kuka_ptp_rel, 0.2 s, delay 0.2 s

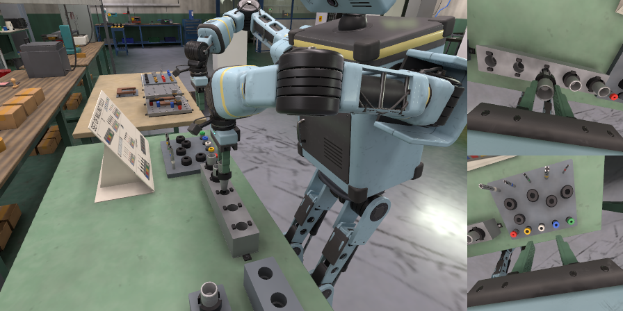R joints -15 120 16 117 -71 67 -146, 376 -402 1059, -1 -1 -100, -1 -100 1, 43. L joints 115 12 -109 101 -80 72 -96, 400 2 1007, -1 0 -100, -1 -100 0, 31. Torso joints 499. Base. Camera 592 655 1413, -28 -83 -48, -95 32 1

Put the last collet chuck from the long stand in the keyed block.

R: PTP_REL {A1 0.12, A2 -0.01, A3 0.00, A4 0.05, A5 0.01, A6 0.05, A7 0.04}
L: PTP_REL {A1 -1.09, A2 -0.64, A3 -1.71, A4 -0.50, A5 -1.24, A6 -1.81, A7 0.31}
L: GRIP(0.0)
